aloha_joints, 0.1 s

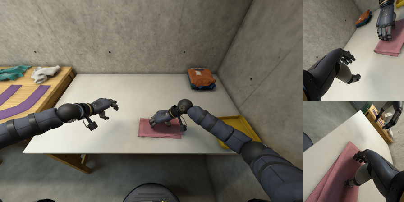R joints 37 30 -55 90 71 -62 -52, 486 -56 30, 9 1 -100, 0 100 1, 80, tips 15 -1 124, 21 94 125, 4 94 126, -13 95 122, -27 96 107. L joints 51 70 -75 119 43 -30 27, 502 218 143, 23 -10 -97, -77 60 -24, 50, tips 15 -14 125, 21 -80 126, 4 -79 125, -12 -80 121, -28 -82 109. Torso joints 739. Base. Head 0 49. Camera 128 0 668, 66 0 -75, 0 -100 0
[0.894, 1.219, -1.305, 2.073, 0.755, -0.520, 0.473, 0.52, 0.015, -0.014, 0.125, 0.021, -0.080, 0.126, 0.004, -0.079, 0.125, -0.012, -0.080, 0.121, -0.028, -0.082, 0.109, 0.649, 0.520, -0.967, 1.575, 1.247, -1.080, -0.904, 0.83, 0.015, -0.001, 0.124, 0.021, 0.094, 0.125, 0.004, 0.094, 0.126, -0.013, 0.095, 0.122, -0.027, 0.096, 0.107, 0.739, 0.000, 0.000, 0.000, -0.001, 0.850]

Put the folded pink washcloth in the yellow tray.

[0.894, 1.219, -1.305, 2.072, 0.755, -0.521, 0.473, 0.52, 0.015, -0.014, 0.125, 0.021, -0.080, 0.126, 0.004, -0.079, 0.125, -0.012, -0.080, 0.121, -0.028, -0.082, 0.109, 0.641, 0.517, -0.968, 1.562, 1.246, -1.070, -0.919, 0.83, 0.015, -0.001, 0.124, 0.021, 0.094, 0.125, 0.004, 0.094, 0.125, -0.013, 0.095, 0.121, -0.027, 0.095, 0.107, 0.739, 0.000, 0.000, 0.000, 0.000, 0.850]
